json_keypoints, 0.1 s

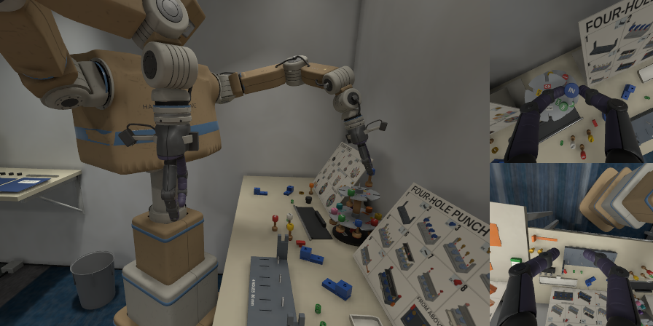R 347 -254 1097, 0 0 -100, -57 82 0, 38, tips 0 -27 146, 0 27 147. L 581 349 1063, 40 5 -92, 12 -99 0, 18, tips 0 18 145, 0 -17 146. Base. Camera 681 -545 1291, -53 81 -26, 83 55 1
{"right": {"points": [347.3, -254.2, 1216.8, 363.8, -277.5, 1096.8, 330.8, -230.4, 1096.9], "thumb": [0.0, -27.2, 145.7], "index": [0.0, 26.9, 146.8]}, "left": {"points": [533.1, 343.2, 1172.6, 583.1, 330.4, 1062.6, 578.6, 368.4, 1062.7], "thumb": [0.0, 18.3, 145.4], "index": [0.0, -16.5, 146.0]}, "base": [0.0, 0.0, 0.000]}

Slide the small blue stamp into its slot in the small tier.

{"right": {"points": [347.8, -254.7, 1216.6, 364.2, -277.9, 1096.5, 331.1, -230.8, 1096.7], "index": [0.0, 27.5, 146.8]}, "left": {"points": [556.8, 341.9, 1128.9, 605.7, 330.8, 1019.3, 605.4, 354.3, 1019.3], "thumb": [0.0, 5.8, 140.6], "index": [0.0, 1.3, 138.2]}, "base": [0.0, -0.1, 0.000]}
